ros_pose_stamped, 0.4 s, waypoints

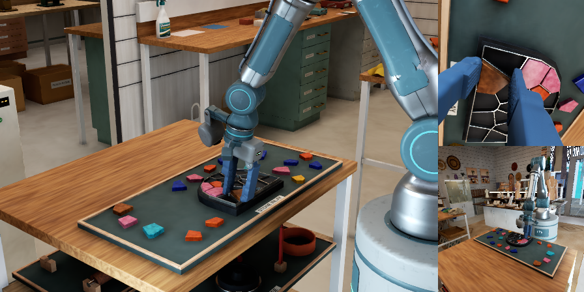R 489 -116 935, 17 -8 -98, 92 -34 19, 40. Base. Camera 134 1070 1516, 29 -89 -35, -95 -30 -1
pose: {position: {x: 0.4886, y: -0.1162, z: 0.9351}, orientation: {x: 0.818, y: 0.568, z: 0.047, w: 0.080}}
gripper: {position: 0.0403}
base: {forward: 0.0000, left: 0.0000, turn_left: 0.000}

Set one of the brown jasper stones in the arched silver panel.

pose: {position: {x: 0.4892, y: -0.1164, z: 0.9348}, orientation: {x: 0.818, y: 0.568, z: 0.048, w: 0.079}}
gripper: {position: 0.0553}
